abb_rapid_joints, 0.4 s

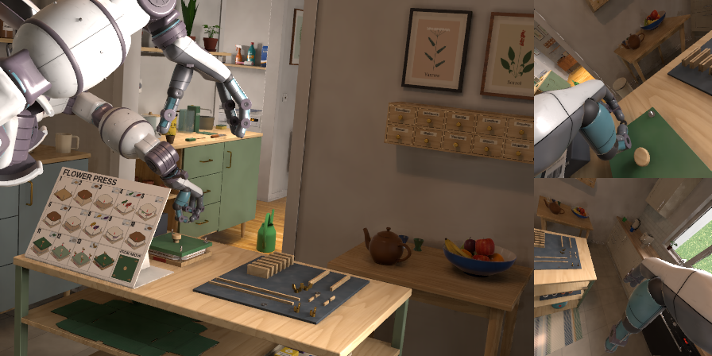R joints 96 105 -40 124 -79 88 -157, 393 -514 533, 1 -1 -100, 100 0 1, 119, tips 21 -14 152, 30 130 154, 6 130 155. L joints 116 71 -122 125 41 -74 102, 599 387 103, 1 0 -100, -82 -57 -1, 2, tips 25 -40 133, 27 -71 135, 9 -55 81. Torso joints 531. Base. Camera 69 -1783 687, 34 92 -18, 94 -33 8
T_ROB_R: MoveAbsJ [96.0,105.2,-39.7,124.1,-78.6,87.8,-156.6], vmax, fine, tool0;
T_ROB_R: g_MoveTo 119.0;
T_ROB_R: Set_thumb [21.3,-13.6,151.9];
T_ROB_R: Set_index [29.9,129.6,153.6];
T_ROB_R: Set_middle [5.8,130.3,154.5];
T_ROB_L: MoveAbsJ [115.7,70.8,-121.8,124.5,40.9,-73.8,101.9], vmax, fine, tool0;
T_ROB_L: g_MoveTo 2.3;
T_ROB_L: Set_thumb [24.6,-40.5,133.3];
T_ROB_L: Set_index [26.9,-71.4,135.5];
T_ROB_L: Set_middle [8.7,-54.9,80.8];
Set_torso [531.2];
Set_base [0.0,0.0,0.0];

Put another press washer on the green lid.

T_ROB_R: MoveAbsJ [95.8,105.1,-39.9,124.1,-78.8,87.7,-156.6], vmax, fine, tool0;
T_ROB_R: Set_thumb [21.2,-13.5,151.9];
T_ROB_R: Set_index [30.0,129.5,153.6];
T_ROB_R: Set_middle [5.7,130.2,154.5];
T_ROB_L: MoveAbsJ [115.4,77.8,-123.6,125.4,38.7,-74.4,102.7], vmax, fine, tool0;
T_ROB_L: g_MoveTo 0.2;
T_ROB_L: Set_thumb [25.0,-44.4,131.5];
T_ROB_L: Set_index [28.0,-68.0,133.6];
T_ROB_L: Set_middle [8.7,-54.9,80.7];
Set_torso [532.1];
Set_base [-0.1,0.1,0.0];
